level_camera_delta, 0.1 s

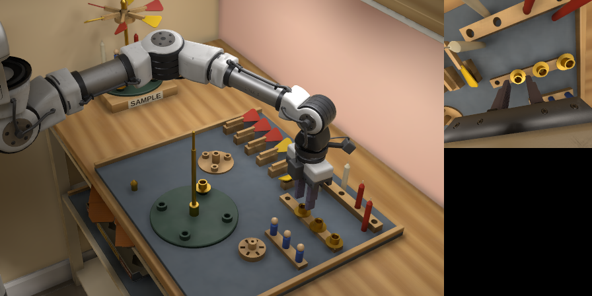R 203 907 1022, 0 100 -1, 44 -1 -90, 32. Base. Camera 973, 1 60 80, 100 -2 0

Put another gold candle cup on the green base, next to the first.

R500504500 B500500500
